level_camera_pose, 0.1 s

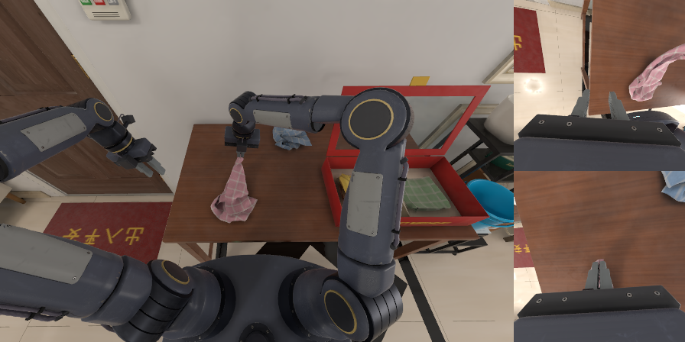R -59 539 466, -13 98 14, 99 13 1, 2. L -323 499 355, 25 97 0, 97 -25 0, 35. Base. Head 0 54. Camera 651, 0 81 58, 100 0 0
R485635366487598514599513501002 L419625339525597500597475500035 B500500500 E500500

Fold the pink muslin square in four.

R485639371490598514599510501002
